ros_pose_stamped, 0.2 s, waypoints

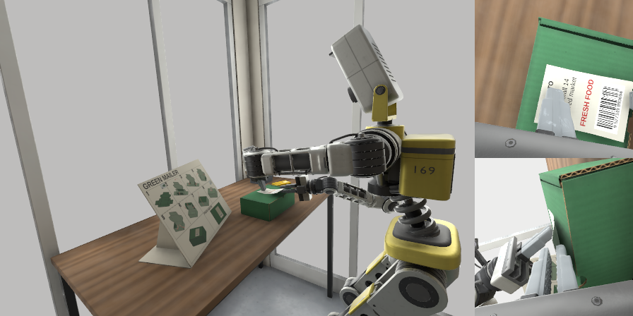R 441 -52 100, 97 19 -17, -17 -2 -98, 9. L 541 -31 95, 1 -43 -90, -100 -1 0, 0. Base. Camera -85 850 438, 66 -74 -17, -75 -66 -7
right_pose: {position: {x: 0.4414, y: -0.0524, z: 0.1001}, orientation: {x: -0.586, y: 0.493, z: -0.405, w: 0.500}}
right_gripper: {position: 0.0086}
left_pose: {position: {x: 0.5412, y: -0.0309, z: 0.0954}, orientation: {x: 0.693, y: -0.687, z: 0.156, w: 0.153}}
left_gripper: {position: 0.0000}
base: {forward: 0.0000, left: 0.0000, turn_left: 0.000}

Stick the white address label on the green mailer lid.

right_pose: {position: {x: 0.4274, y: -0.0570, z: 0.1027}, orientation: {x: -0.586, y: 0.493, z: -0.405, w: 0.500}}
right_gripper: {position: 0.0093}
left_pose: {position: {x: 0.5412, y: -0.0310, z: 0.0915}, orientation: {x: 0.695, y: -0.686, z: 0.154, w: 0.152}}
